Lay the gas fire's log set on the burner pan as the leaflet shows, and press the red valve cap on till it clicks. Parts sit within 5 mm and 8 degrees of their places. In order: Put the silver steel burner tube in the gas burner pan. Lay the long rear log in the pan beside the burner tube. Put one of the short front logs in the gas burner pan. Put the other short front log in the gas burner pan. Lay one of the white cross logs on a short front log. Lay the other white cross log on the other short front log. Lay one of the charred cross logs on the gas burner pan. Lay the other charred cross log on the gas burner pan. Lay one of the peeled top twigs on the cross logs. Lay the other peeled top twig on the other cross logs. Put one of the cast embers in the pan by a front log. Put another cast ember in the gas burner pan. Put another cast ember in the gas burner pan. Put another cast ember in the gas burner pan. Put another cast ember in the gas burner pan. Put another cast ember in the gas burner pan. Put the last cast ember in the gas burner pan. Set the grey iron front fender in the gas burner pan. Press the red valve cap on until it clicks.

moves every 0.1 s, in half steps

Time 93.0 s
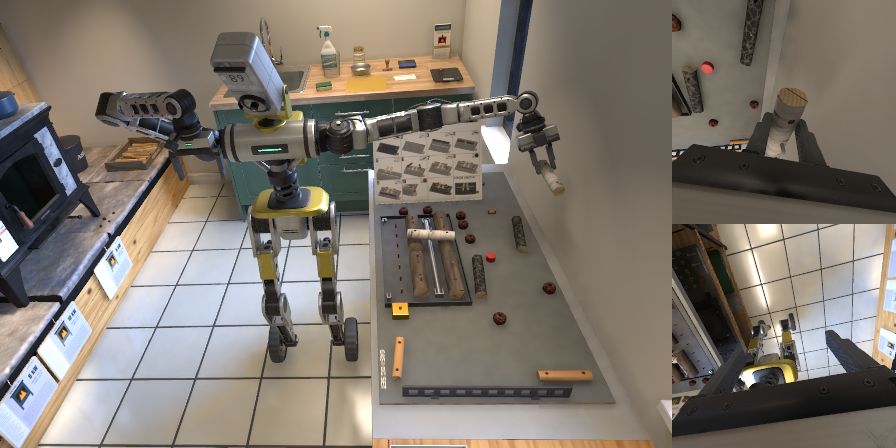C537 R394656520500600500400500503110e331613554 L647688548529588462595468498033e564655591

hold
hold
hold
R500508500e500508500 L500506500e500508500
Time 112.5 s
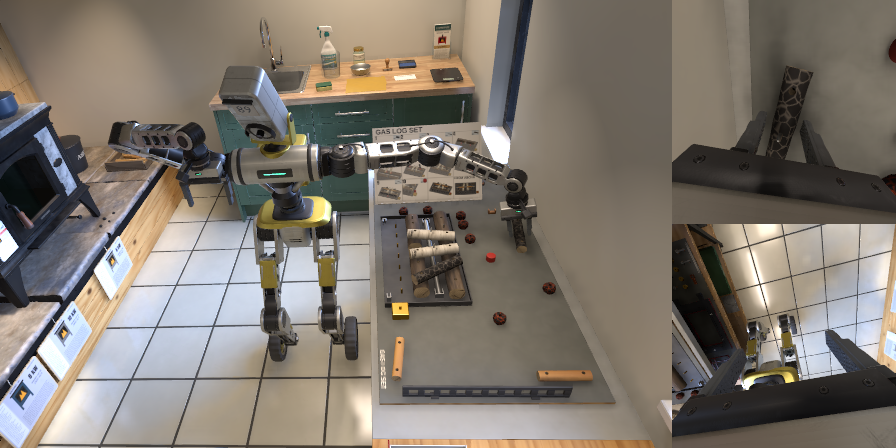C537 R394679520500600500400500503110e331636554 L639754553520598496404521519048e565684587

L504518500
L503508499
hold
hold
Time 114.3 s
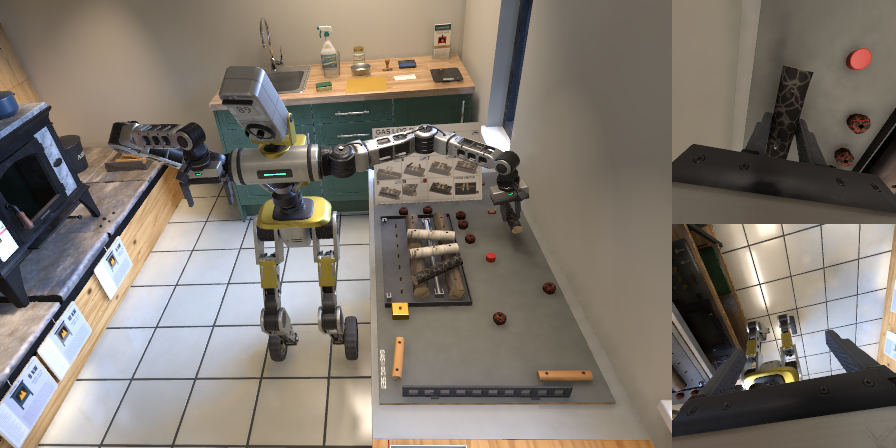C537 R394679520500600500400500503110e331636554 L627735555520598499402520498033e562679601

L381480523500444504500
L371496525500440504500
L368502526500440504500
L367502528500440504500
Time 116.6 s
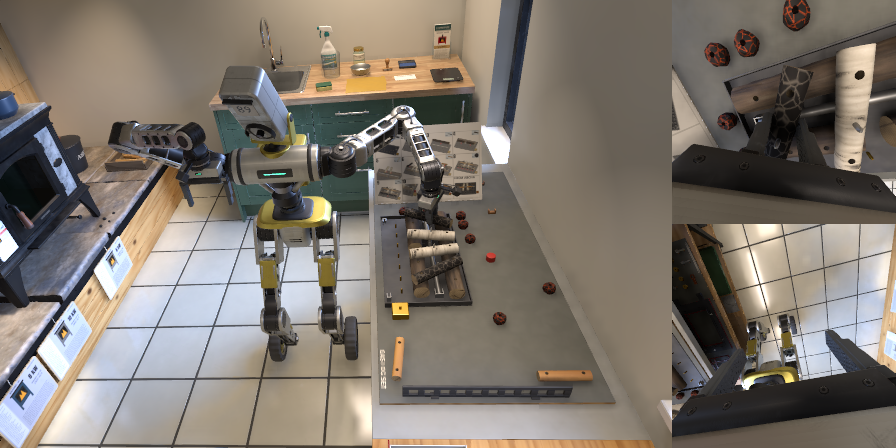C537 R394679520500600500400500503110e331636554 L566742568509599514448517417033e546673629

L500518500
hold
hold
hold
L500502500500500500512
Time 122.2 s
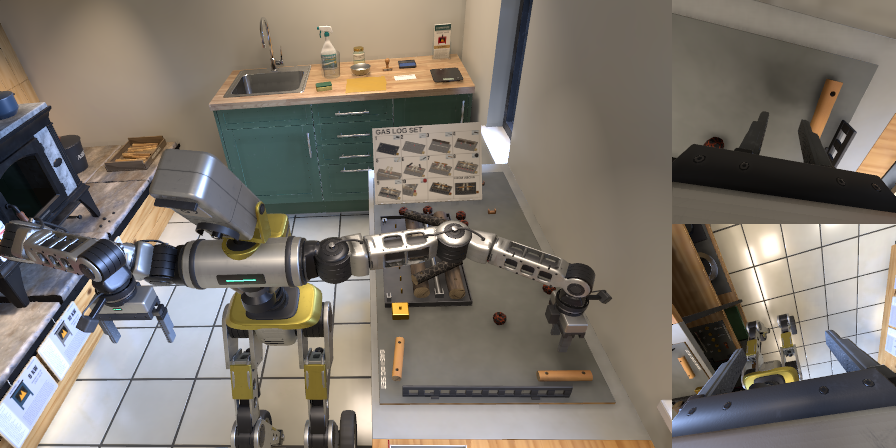C537 R388679394500600500400500505110e326636431 L624744430500600500495500400042e560682465

B542500499
B536500500
B528500500
B521500500
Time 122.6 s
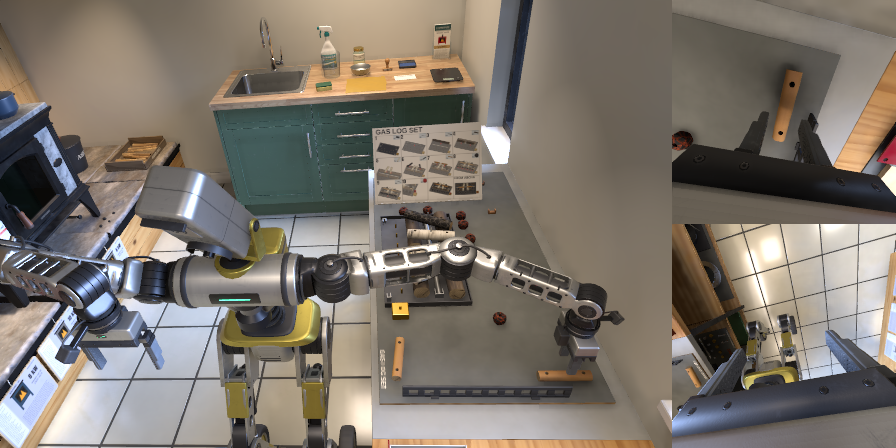C537 R387679380500600500400500505110e325636415 L623744415500600500494500400042e559682449

B513500499
hold
hold
hold
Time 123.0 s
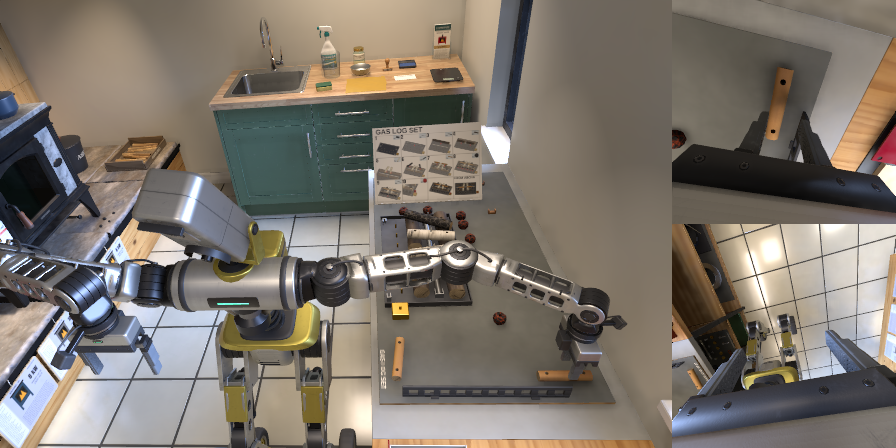C537 R387679378500600500400500505110e325636412 L623744413500600500494500400042e559682446

hold
hold
hold
hold
L501504507500498500503
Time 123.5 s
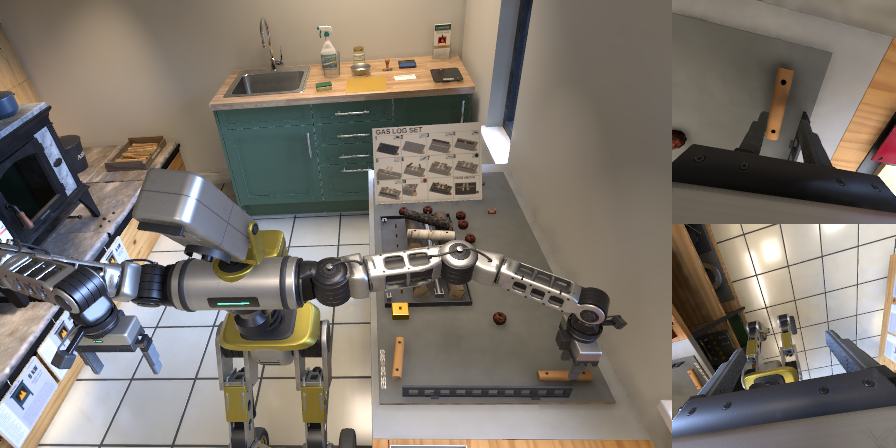C537 R387679378500600500400500505110e325636412 L623744413500600500494500400042e559682446

L505512513
L505532513500498500500
L502548505500498500500
L499550502
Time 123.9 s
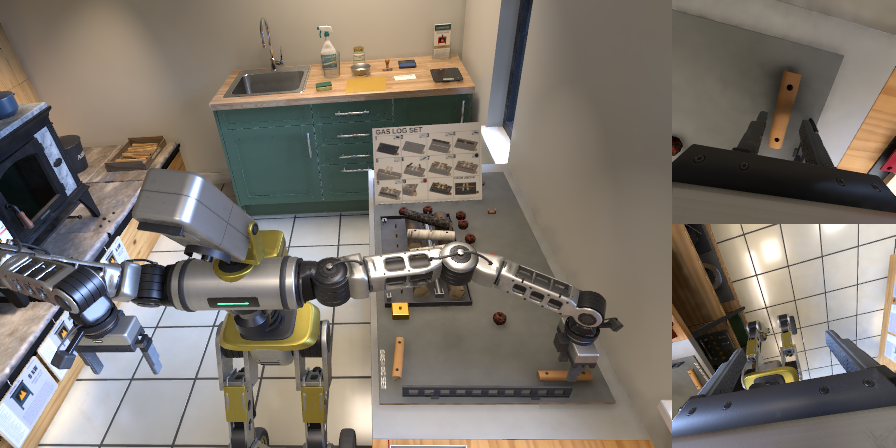C537 R387679378500600500400500505110e325636412 L624750415500600500496500400045e559683445

L500544500
L500532500
L500518500
L500508500
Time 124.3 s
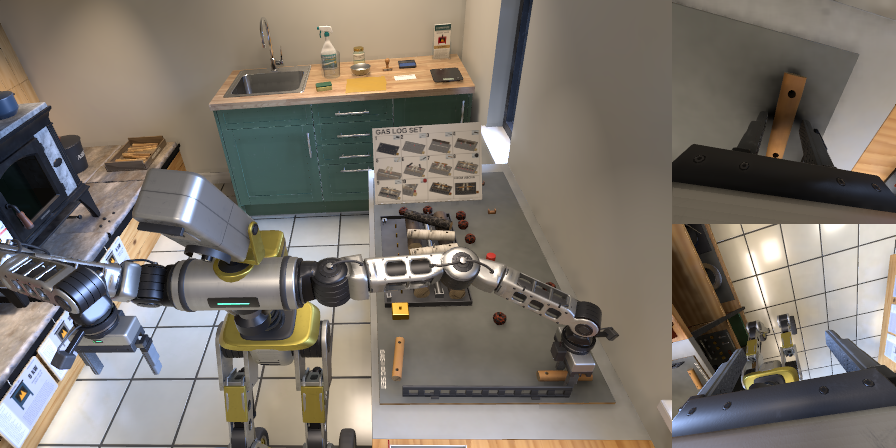C537 R387679378500600500400500505110e325636412 L624757415500600500496500400045e559685443

hold
hold
hold
L500500500500500500460
L500500500500500500460
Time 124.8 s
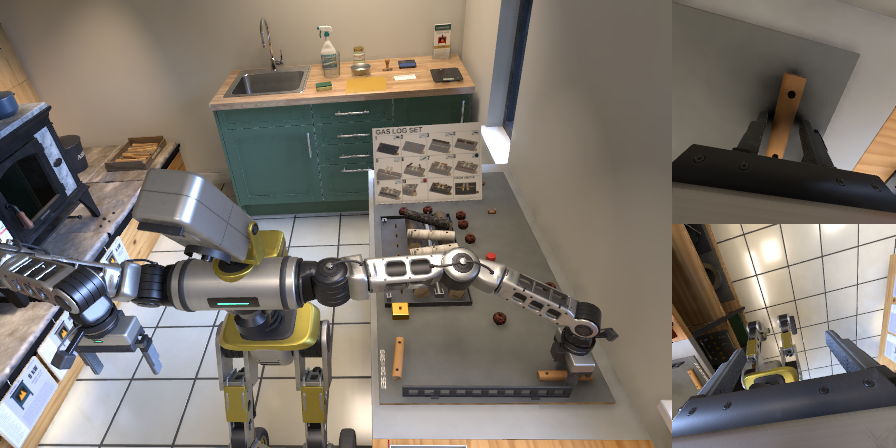C537 R387679378500600500400500505110e325636412 L624758415500600500496500400037e559685443

L500500500500500500463
hold
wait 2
L500486500
L498470499500502500500
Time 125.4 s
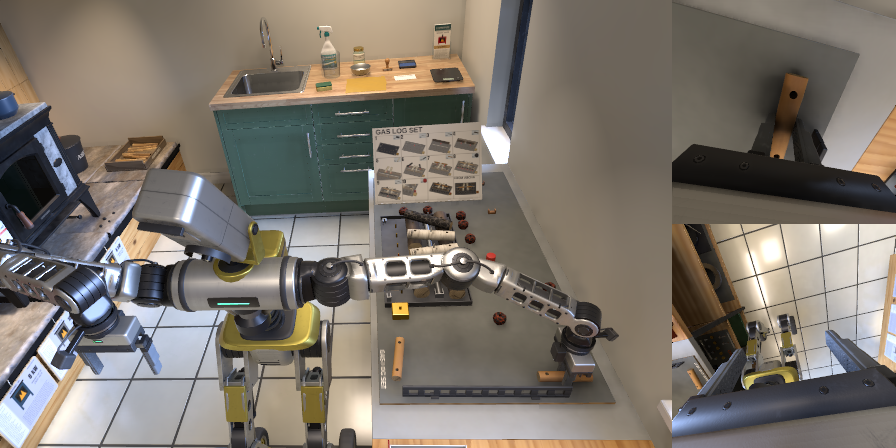C537 R387679378500600500400500505110e325636412 L624757415500600500496500400025e559685443

L484452497500510500500
L468442494500520500500
L445448490500536500500
L425462485500550500500
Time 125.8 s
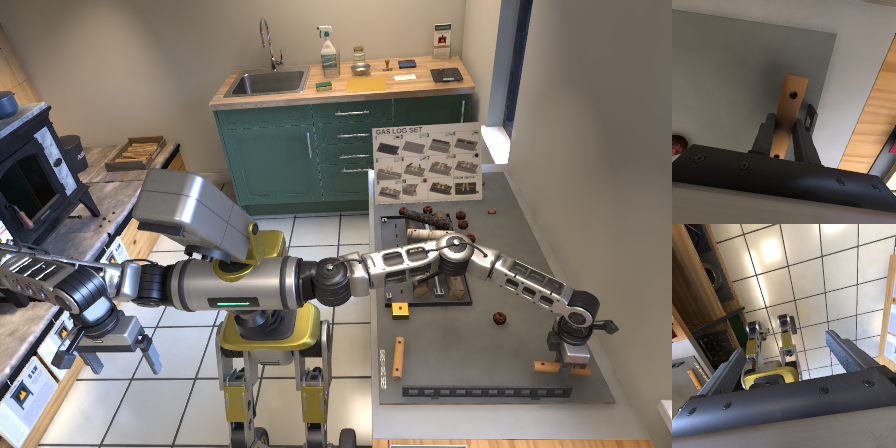C537 R387679378500600500400500505110e325636412 L617746414501600500481500402025e557681454

L414472481500558500500
L407474480499560502500
L406474480501562503500
L407474480501562503500e485498537
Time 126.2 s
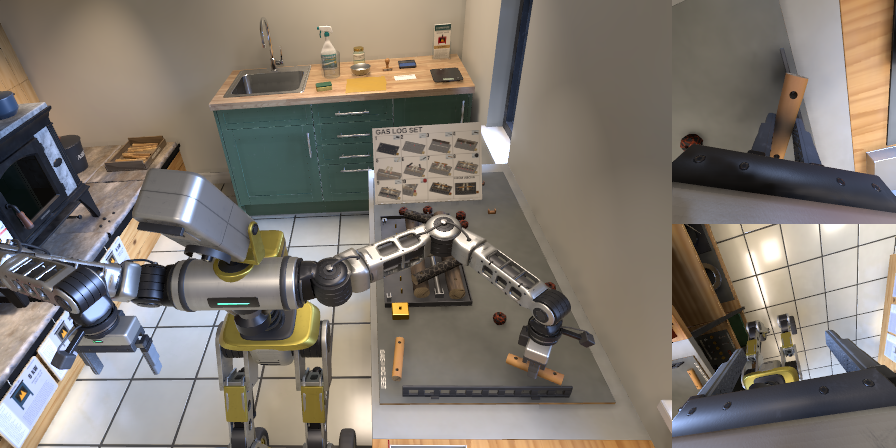C537 R387679378500600500400500505110e325636412 L598740410502600500441501419025e553677466

L407476480501562503500
L406476480498560504500
L405474481498562504500
L407474482501562503500
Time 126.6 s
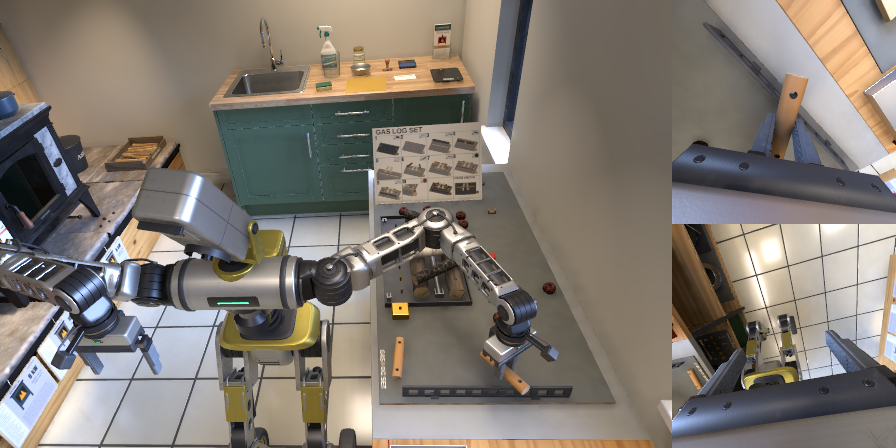C537 R387679378500600500400500505110e325636412 L579734406501600499412501453025e550676472

L411476482501558503500
L416478482501554503500e499504502
L430482484499546502500e501508498
L444484487499538502500
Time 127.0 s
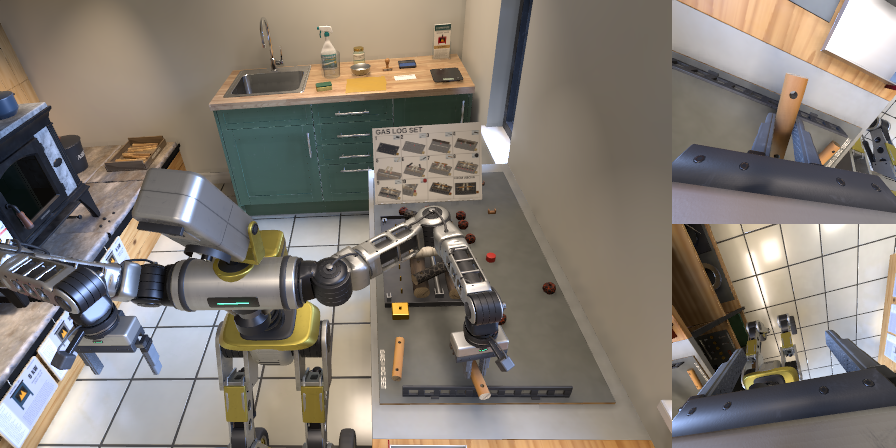C537 R387679378500600500400500505110e325636412 L561729402501600499400501490025e549676474

L462488491499526502500
L476494495502516501500
hold
L496500498
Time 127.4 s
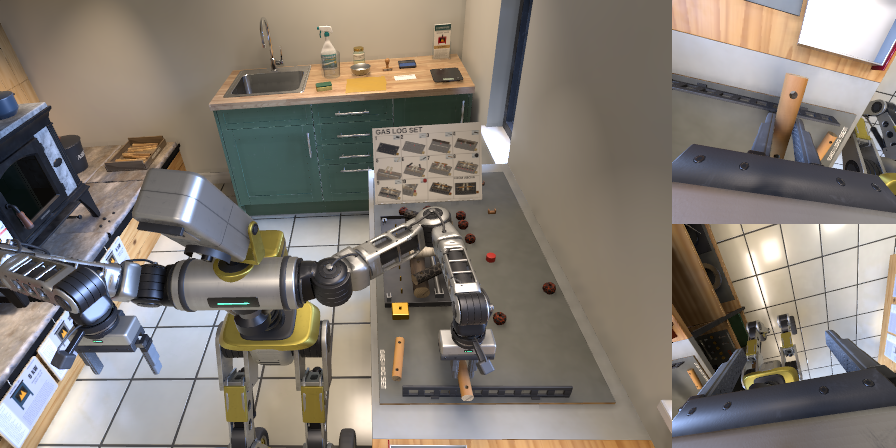C537 R387679378500600500400500505110e325636412 L556728401500600500400500504025e550676473

hold
hold
B499500500
B494500500
B484500501
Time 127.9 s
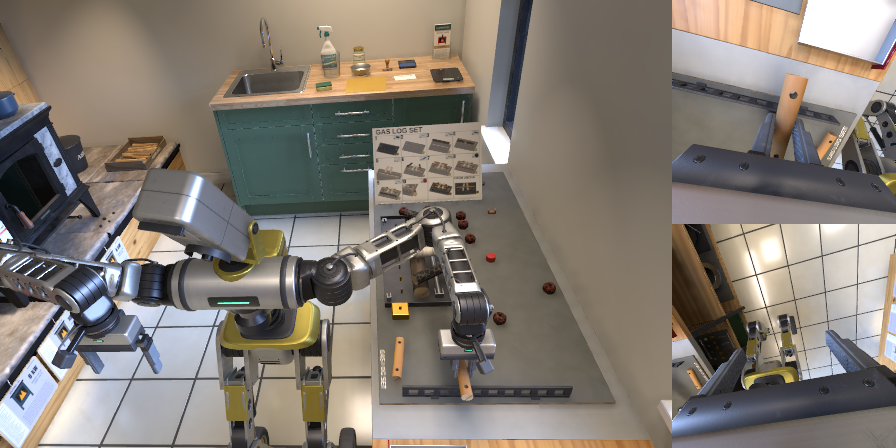C537 R387679379500600500400500505110e325636413 L556728402500600500400500504025e550676473

B471500502
B460500502
B451500502
B443500502
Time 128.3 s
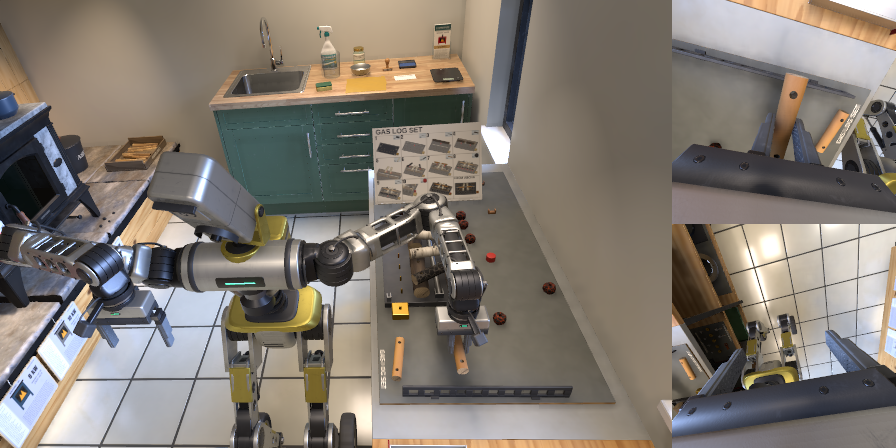C537 R388679397500600500400500504110e326636428 L557728421500600500400500503025e550676490

B437500503
B434500503
B433500504
B434499504
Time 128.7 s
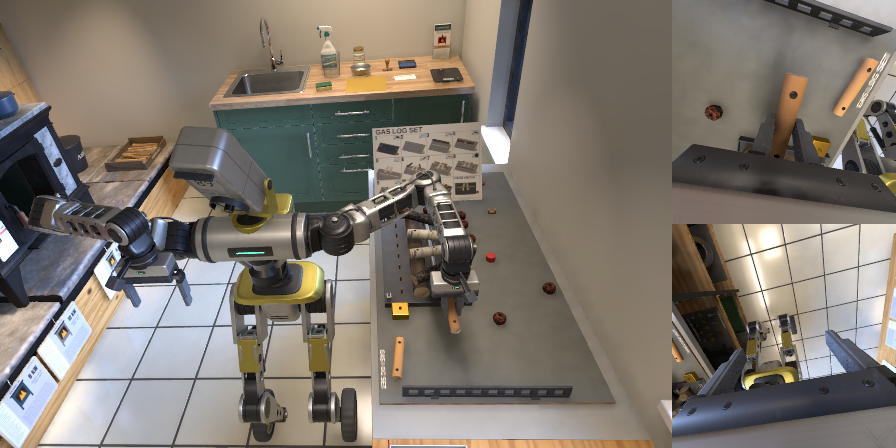C537 R390679421500600500400500503110e327636455 L558728447500600500400500502025e551676518

B438499503
B443500502
B450500502
B458500502
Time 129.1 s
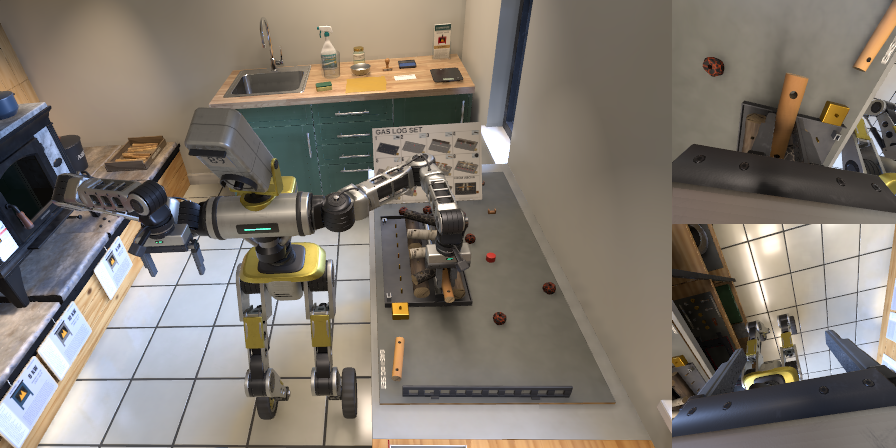C537 R391679448500600500400500502110e328636479 L559728475500600500400500501025e552676544

B469500502
L499500497500500500500 B481500501
B492500501
B493500500
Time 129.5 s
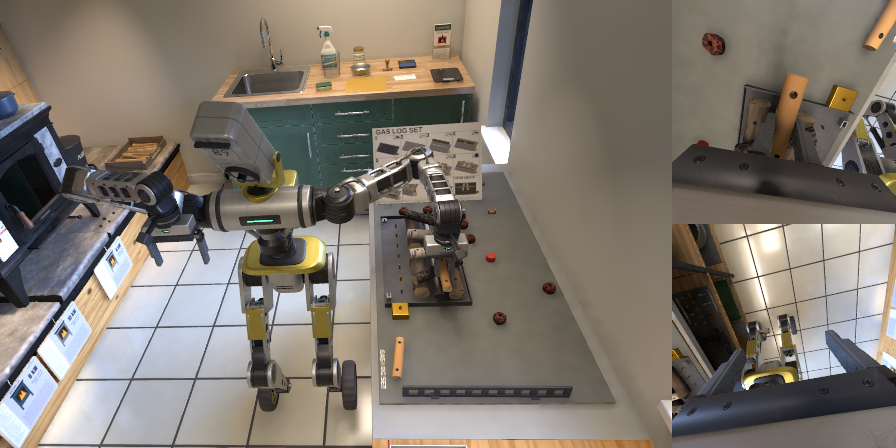C537 R392679455500600500400500502110e328636488 L560728483500600499400500501025e552676554

B485500499
L501498503 B472500499
B460500499
B451500499
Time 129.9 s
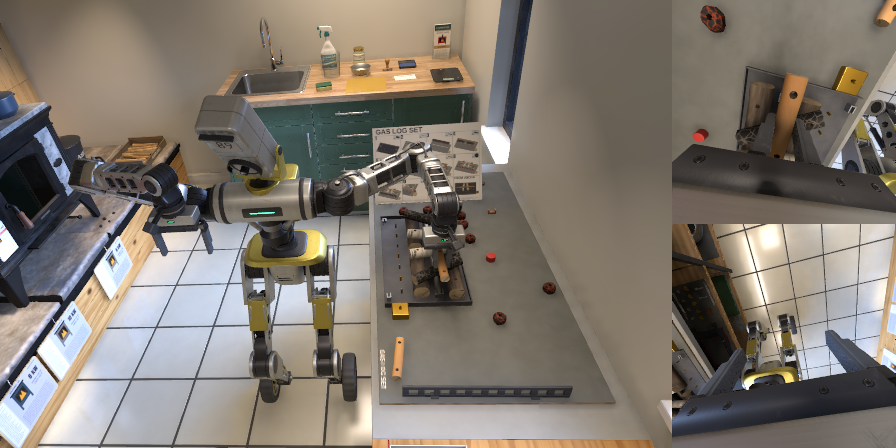C537 R392679468500600500400500502110e329636498 L560728495500600500400500501025e552676564

B444500498
B438500498
B434500498
B432500498
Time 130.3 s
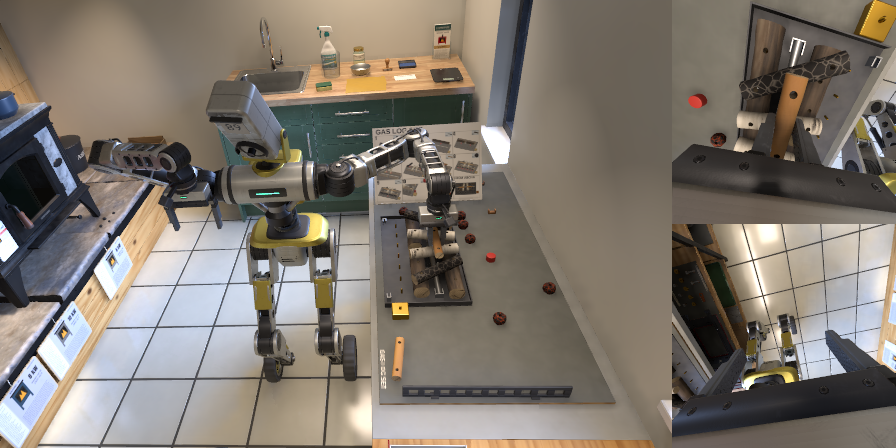C537 R392679495500600500400500503110e329636525 L560728521500600500400500502025e553676589

B433500498
B436500498
B441500498
B447501498
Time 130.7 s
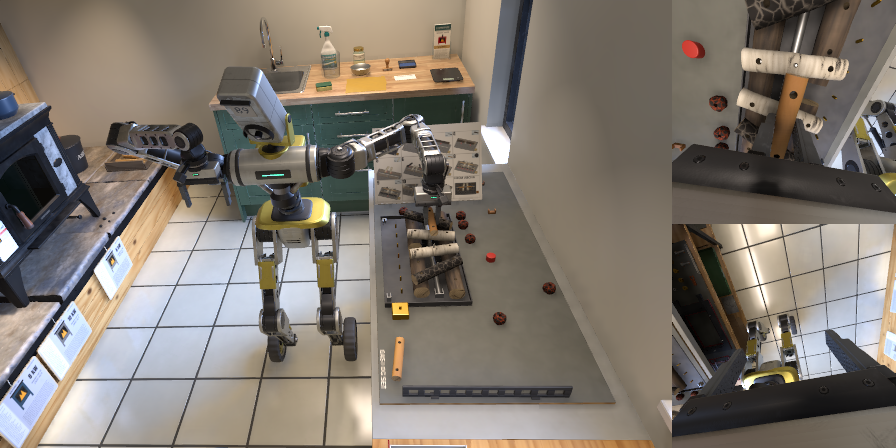C537 R392679522500600500400500504110e330636553 L561728547500600499400500502025e554676616

B456501499
B465500499
B476499499
B488500500
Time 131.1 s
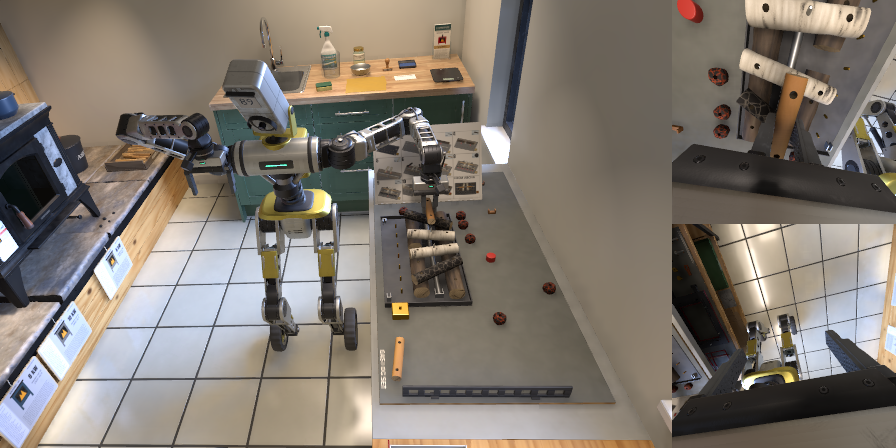C537 R393679536500600500400500504110e330636569 L561728560500600499400500503025e554676632

hold
hold
hold
hold
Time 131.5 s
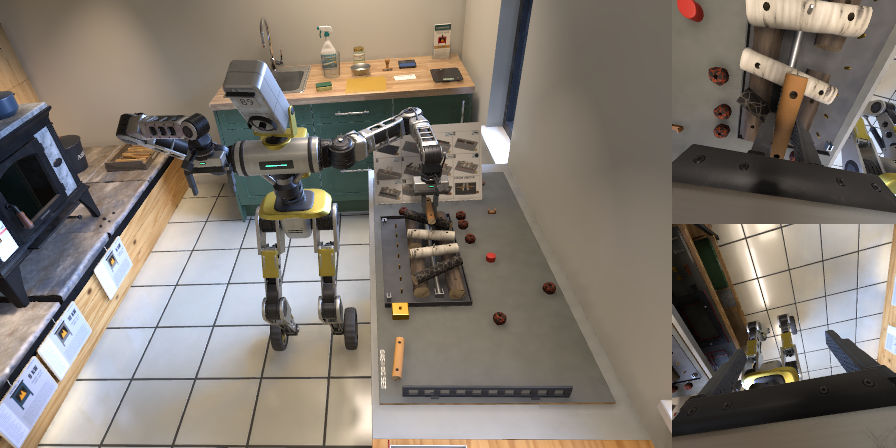C537 R393679536500600500400500504110e330636569 L561728560500600500400500503025e555676632

hold
hold
L500508496
L502516492500502500500
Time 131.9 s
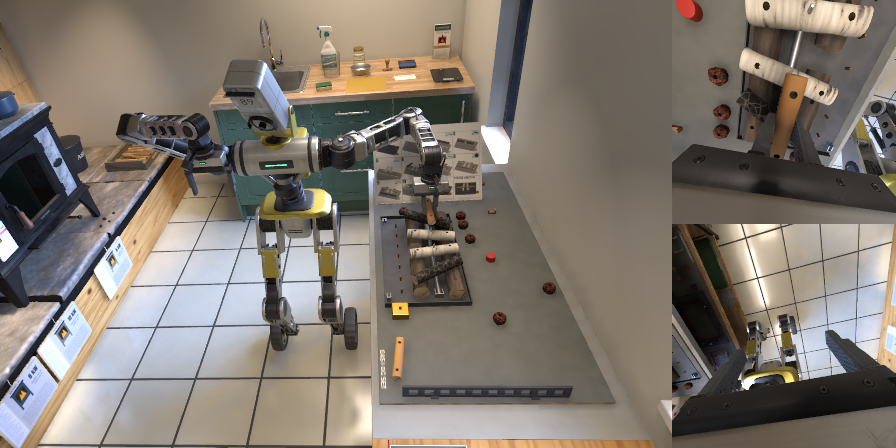C537 R393679536500600500400500504110e330636569 L561729560500600500400500503025e555676632

L502518490
L503516493
hold
hold
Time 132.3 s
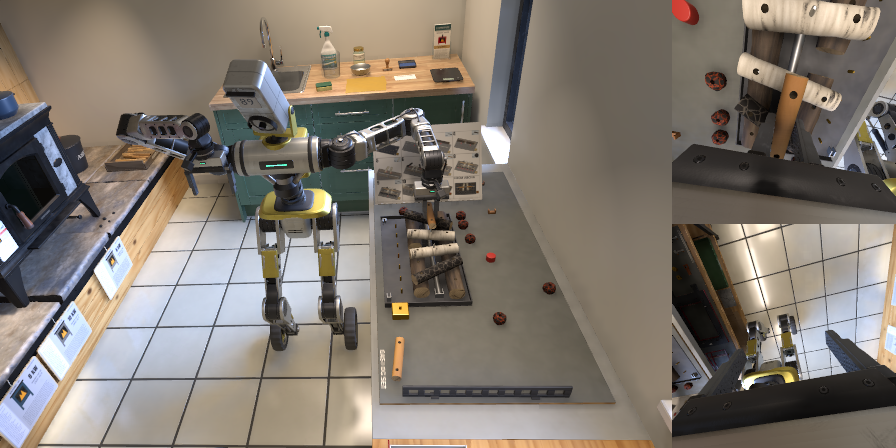C537 R393679536500600500400500504110e330636570 L562731558500600500400500504025e556676631

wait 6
L498500499
L499500497
hold
hold
hold
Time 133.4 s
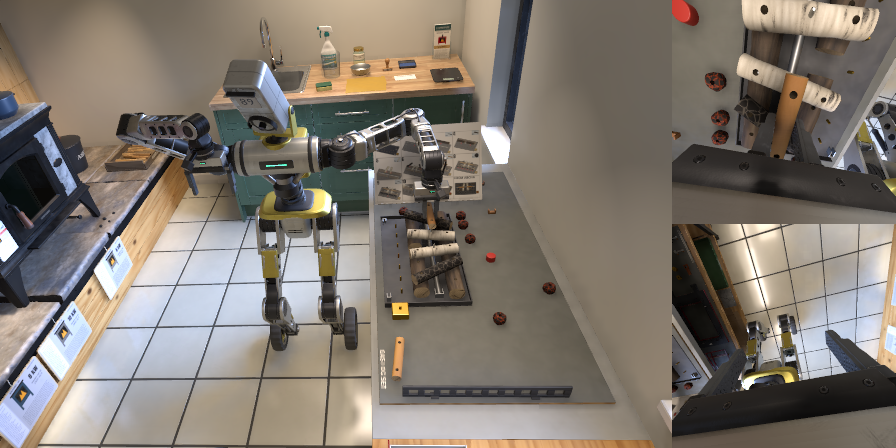C537 R393679536500600500400500504110e330636570 L562731558500600500400500504025e556676630

L499508502
L497516501501502503500
L499522502
L500522500
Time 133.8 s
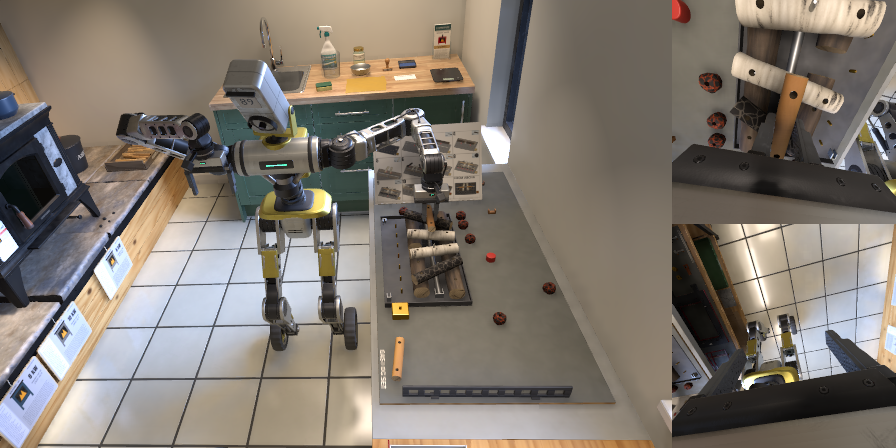C537 R393679536500600500400500504110e330636570 L562735558499600500400499505025e556676630

L500520500
L498516499
L500508500
hold
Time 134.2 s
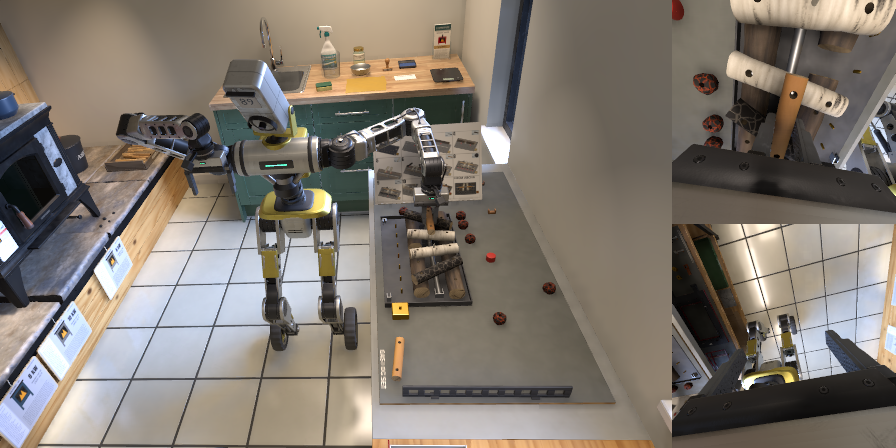C537 R393679536500600500400500504110e330636570 L562738558499600500400499504025e556676630

hold
hold
L500502500500500500512
hold
hold
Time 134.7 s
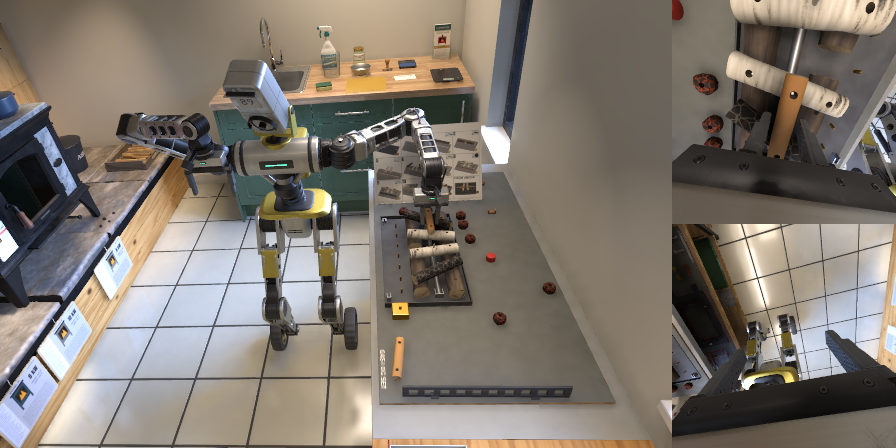C537 R393679536500600500400500504110e330636570 L562738558499600500400499504037e556676630

hold
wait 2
L500486500
L499470497
L494456484
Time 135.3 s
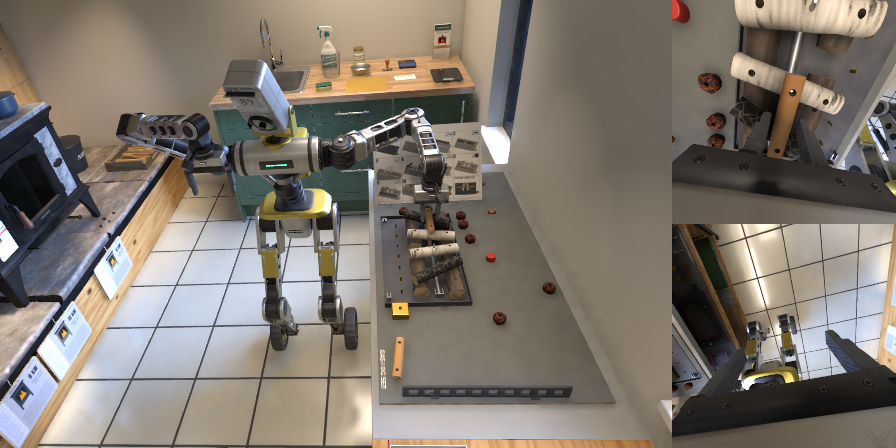C537 R393679536500600500400500504110e330636570 L561734558499600500400499504037e556676630

L485452466500502500500e516508466
L472466438500504500500e527510438
L461486410500504500503e535514408
L453500394501504498500e534520386
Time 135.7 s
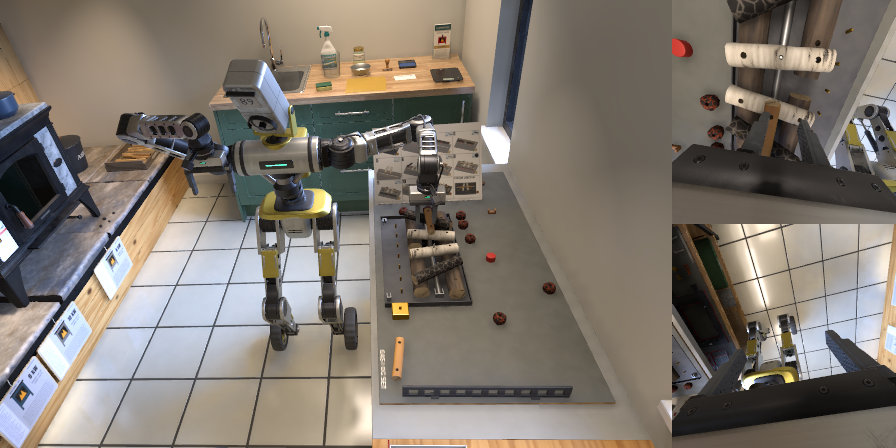C537 R393679536500600500400500504110e330636570 L555728543499600500400499507040e561678618

L451502388501504498500
L449500387500506500500
L448500387
L450500386500504500500
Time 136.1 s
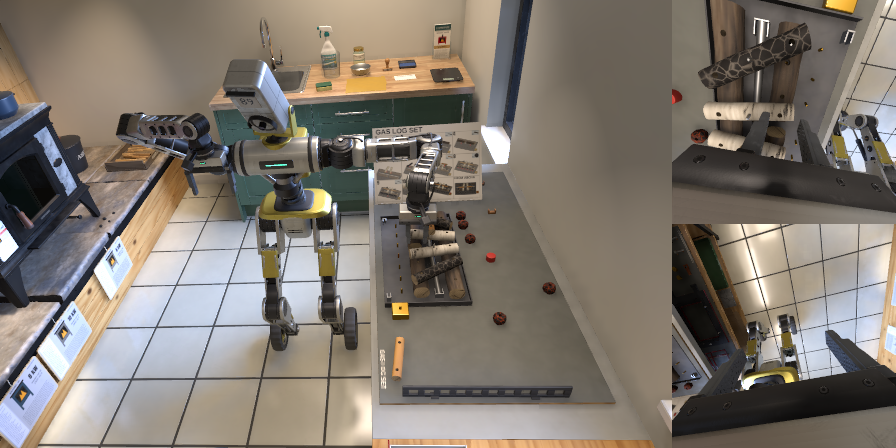C537 R393679536500600500400500504110e330636570 L544728519499600501401499510040e564682591

L450500386498506499503
L448500387498506499500
L448500387498506499500
L450502386
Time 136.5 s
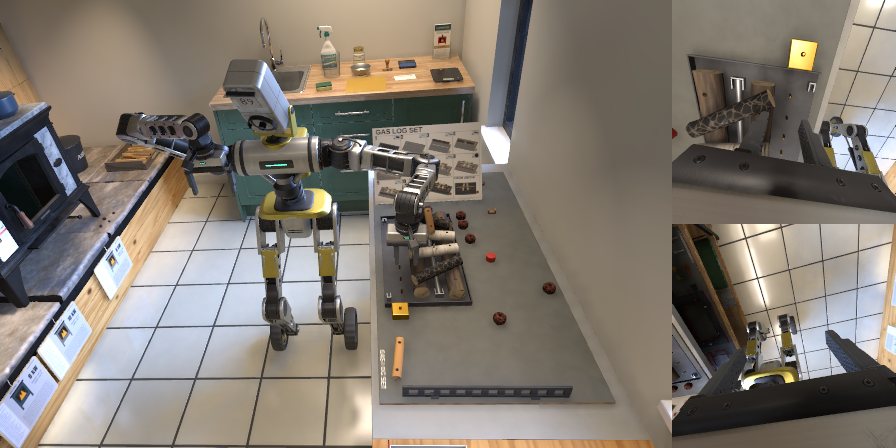C537 R393679536500600500400500504110e330636570 L533728494500600501401499514043e558687564

L451508388498504499500
L457528400498504499500e437502413
L464548417498504499503e442506431
L479560446498504499500
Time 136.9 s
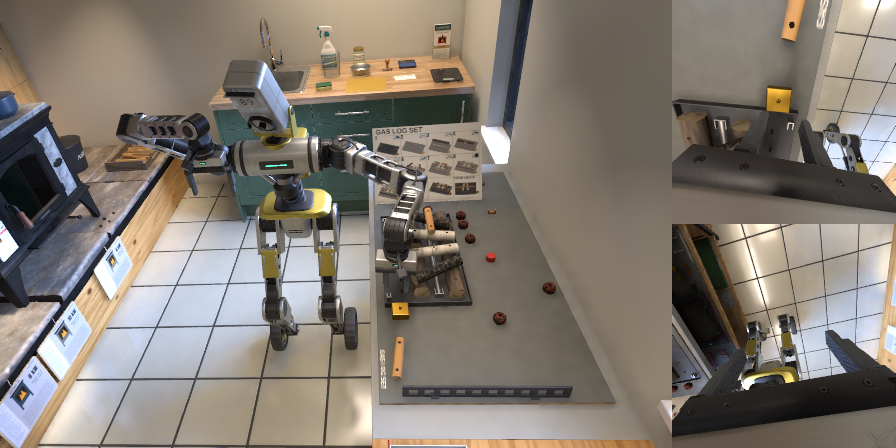C537 R393679536500600500400500504110e330636570 L525735475499600501401499517046e544689545

L490562471
L499550488
L502532496
L501514498498500499500
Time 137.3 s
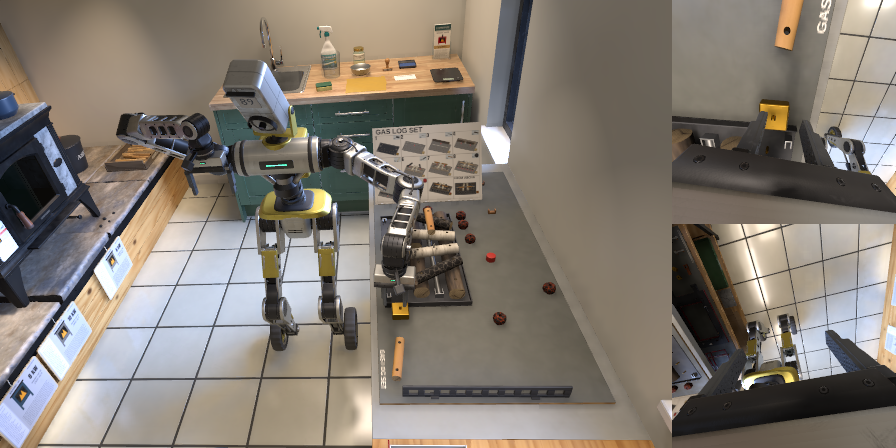C537 R393679536500600500400500504110e330636570 L524744472500600501402500517046e541693542

L502504501
hold
hold
B502500500
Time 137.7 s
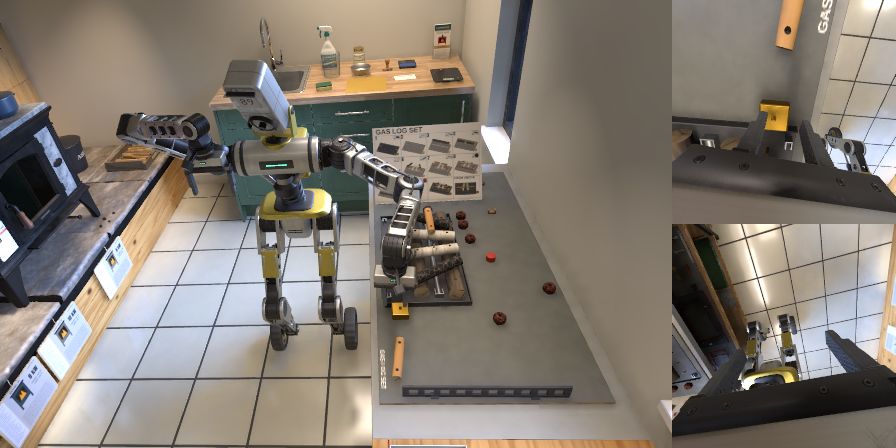C537 R393679536500600500400500504110e330636570 L524744472500600500401500517046e541693542

B509500500
B523500500
B538500500
B550500500
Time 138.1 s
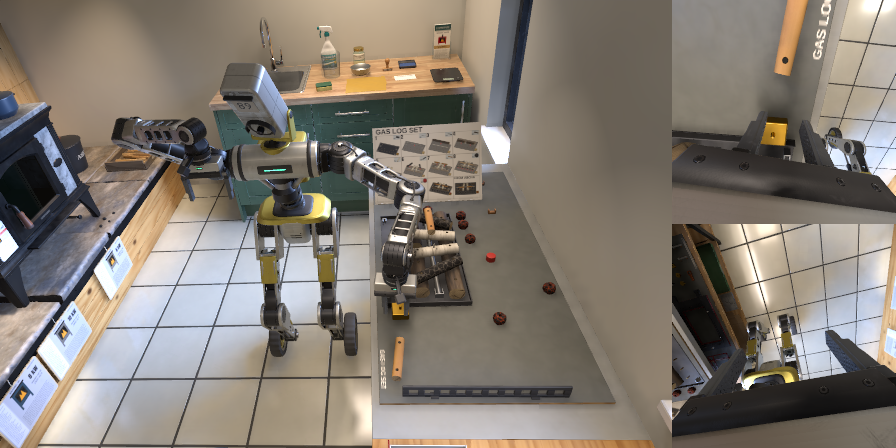C537 R392679525500600500400500504110e330636561 L524744461500600500401500517046e541693534

B557500500
B557500500
B551500500
B540500500
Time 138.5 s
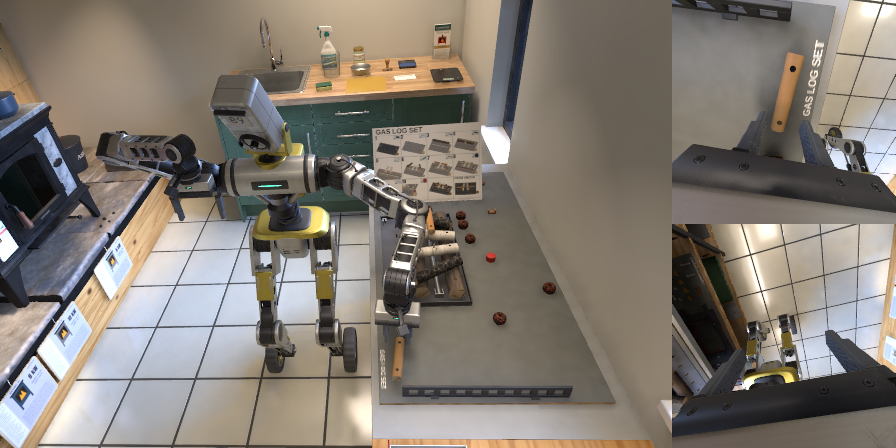C537 R392679503500600500400500504110e329636537 L523744440500600500401500517046e540693510

B526500500
hold
hold
hold
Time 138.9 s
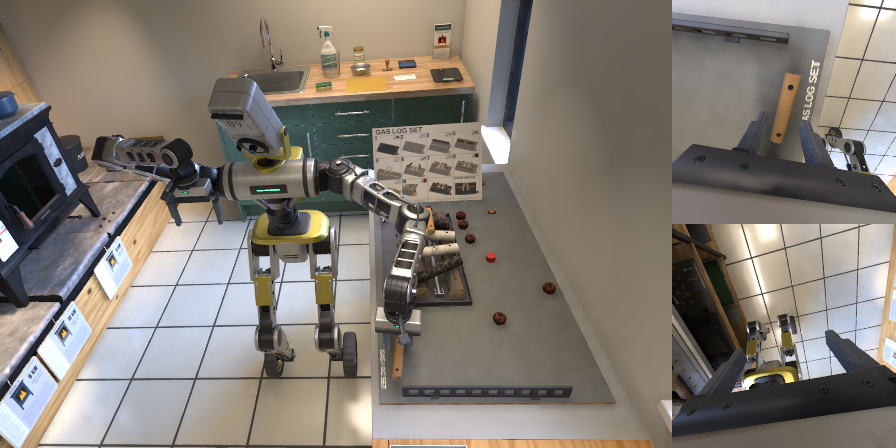C537 R391679497500600500400500504110e329636531 L523744434500600500401500517046e540693503

hold
L499502497
hold
hold
hold
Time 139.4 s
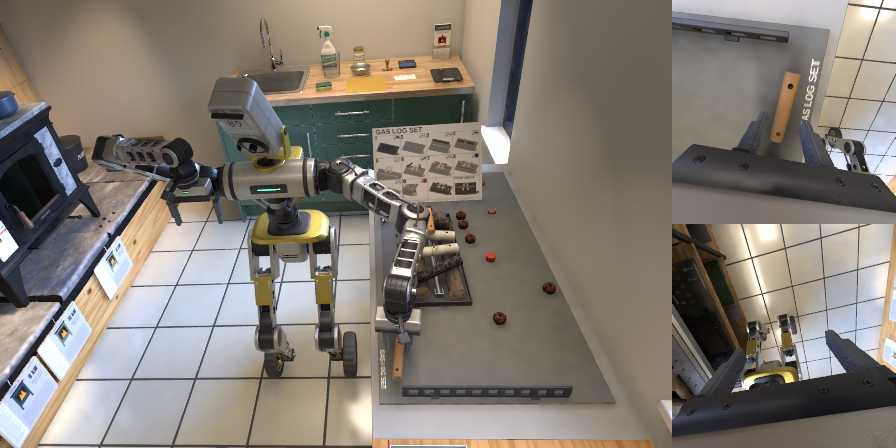C537 R391679497500600500400500504110e329636531 L523744434500600500401500517046e540693504

L499516502
L499534502
L499552502
L500558500
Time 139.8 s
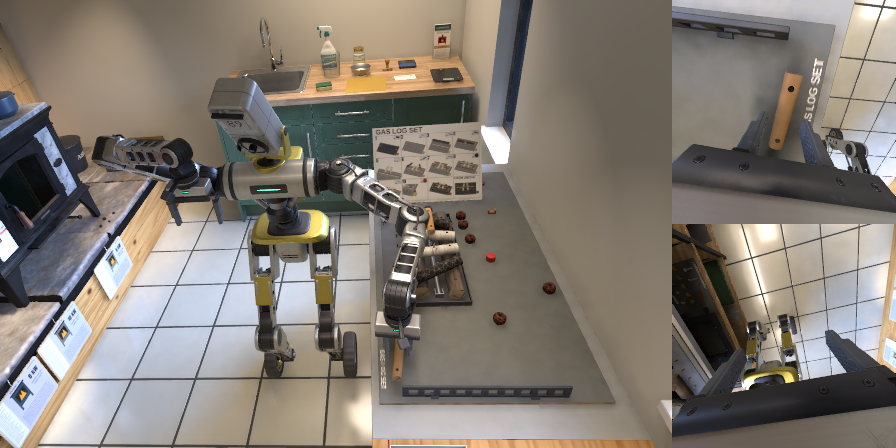C537 R391679497500600500400500504110e329636531 L522750434500600500401500517046e540696504

L500548500
L500530500
L500514500
hold
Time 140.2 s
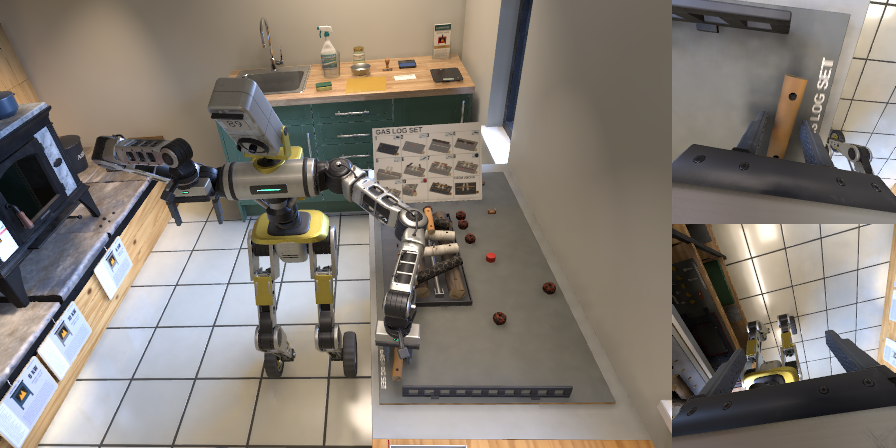C537 R391679497500600500400500504110e329636531 L522758434500600500402500517046e539699504

hold
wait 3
L501500503
hold
hold
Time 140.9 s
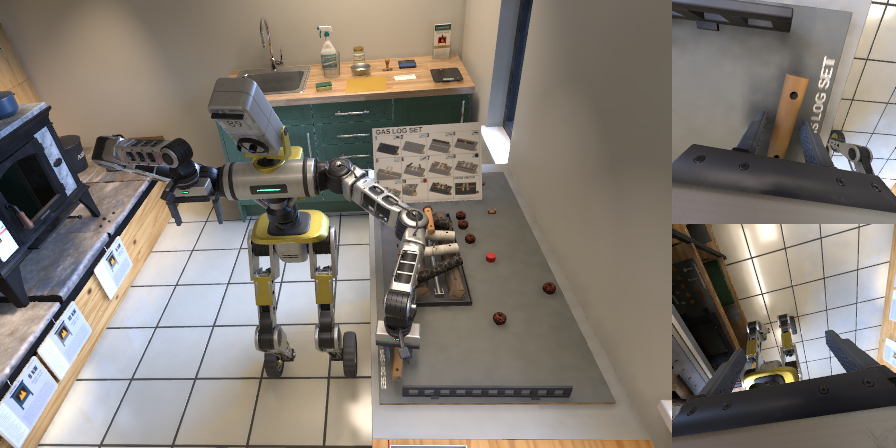C537 R391679497500600500400500504110e329636531 L523758434500600500401500517046e539699504

hold
L498500499500500500460
L500500500500500500460
L500500500500500500472
